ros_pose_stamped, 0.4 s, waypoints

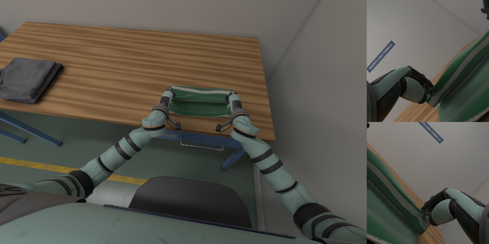R 536 -121 862, 65 8 -76, 75 9 65, 0, tips 12 37 102, 19 48 106, 5 47 105. L 520 124 862, 65 -4 -76, -76 5 -65, 0, tips 12 -37 102, 18 -48 106, 4 -48 105. Base. Head 8 55. Camera 110 10 1383, 49 8 -87, 14 -99 -1
right_pose: {position: {x: 0.5356, y: -0.1212, z: 0.8617}, orientation: {x: 0.622, y: 0.702, z: 0.261, w: 0.229}}
right_gripper: {position: 0.0000}
right_thumb: {thumb_x: 0.0116, thumb_y: 0.0373, thumb_z: 0.1021}
right_index: {index_x: 0.0186, index_y: 0.0477, index_z: 0.1056}
right_middle: {middle_x: 0.0047, middle_y: 0.0468, middle_z: 0.1045}
left_pose: {position: {x: 0.5200, y: 0.1239, z: 0.8618}, orientation: {x: -0.642, y: 0.684, z: -0.254, w: 0.238}}
left_gripper: {position: 0.0000}
left_thumb: {thumb_x: 0.0119, thumb_y: -0.0375, thumb_z: 0.1021}
left_index: {index_x: 0.0179, index_y: -0.0483, index_z: 0.1056}
left_middle: {middle_x: 0.0043, middle_y: -0.0480, middle_z: 0.1054}
base: {forward: 0.0000, left: 0.0000, turn_left: 0.000}
head: {pan: 0.140, tilt: 0.962}

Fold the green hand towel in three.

right_pose: {position: {x: 0.5251, y: -0.1236, z: 0.8453}, orientation: {x: 0.610, y: 0.685, z: 0.298, w: 0.266}}
right_thumb: {thumb_x: 0.0166, thumb_y: 0.0612, thumb_z: 0.0890}
right_index: {index_x: 0.0163, index_y: 0.0263, index_z: 0.0950}
right_middle: {middle_x: 0.0040, middle_y: 0.0363, middle_z: 0.0995}
left_pose: {position: {x: 0.5083, y: 0.1247, z: 0.8460}, orientation: {x: -0.634, y: 0.662, z: -0.288, w: 0.278}}
left_thumb: {thumb_x: 0.0170, thumb_y: -0.0611, thumb_z: 0.0891}
left_index: {index_x: 0.0165, index_y: -0.0261, index_z: 0.0945}
left_middle: {middle_x: 0.0043, middle_y: -0.0368, middle_z: 0.0997}
base: {forward: -0.0002, left: 0.0000, turn_left: 0.000}
